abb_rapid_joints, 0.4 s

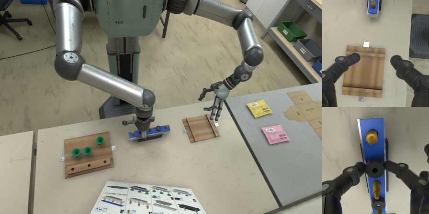R joints 84 9 -105 77 -73 -2 -22, 538 -14 89, 0 0 -100, -100 -1 0, 25, tips 0 -23 144, 23 77 145, 0 20 146, -23 78 145. L joints 74 70 -73 98 -74 22 121, 513 313 233, 6 -53 -85, -100 -2 -5, 46, tips 0 32 145, 23 -103 129, 0 -31 147, -23 -102 129. Torso joints 863. Base. Camera 910 -149 972, -47 27 -84, 27 95 15
T_ROB_R: MoveAbsJ [83.9,8.9,-104.5,77.3,-73.3,-2.4,-21.6], vmax, fine, tool0;
T_ROB_R: g_MoveTo 25.4;
T_ROB_R: Set_thumb [0.0,-23.0,144.5];
T_ROB_R: Set_index [23.0,77.2,145.5];
T_ROB_R: Set_middle [0.0,20.1,146.1];
T_ROB_R: Set_ring [-23.0,78.2,144.6];
T_ROB_L: MoveAbsJ [74.0,70.2,-72.9,98.3,-74.2,21.6,120.6], vmax, fine, tool0;
T_ROB_L: g_MoveTo 45.6;
T_ROB_L: Set_thumb [0.0,32.4,145.1];
T_ROB_L: Set_index [23.0,-102.9,128.8];
T_ROB_L: Set_middle [0.0,-30.9,146.7];
T_ROB_L: Set_ring [-23.0,-102.4,129.2];
Set_torso [862.6];
Set_base [0.0,0.0,0.0];

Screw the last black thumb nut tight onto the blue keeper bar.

T_ROB_R: MoveAbsJ [85.6,12.7,-107.2,86.2,-71.4,-3.0,-15.9], vmax, fine, tool0;
T_ROB_R: g_MoveTo 35.8;
T_ROB_R: Set_thumb [0.0,-29.8,144.0];
T_ROB_R: Set_index [23.0,85.2,141.5];
T_ROB_R: Set_middle [0.0,26.9,146.0];
T_ROB_R: Set_ring [-23.0,86.2,140.6];
T_ROB_L: MoveAbsJ [73.8,70.3,-72.9,98.5,-74.0,21.5,120.6], vmax, fine, tool0;
T_ROB_L: g_MoveTo 45.9;
T_ROB_L: Set_thumb [0.0,33.2,145.1];
T_ROB_L: Set_index [23.0,-102.0,129.3];
T_ROB_L: Set_middle [0.0,-31.5,146.6];
T_ROB_L: Set_ring [-23.0,-102.4,129.3];
Set_torso [863.9];
Set_base [0.1,0.0,0.0];
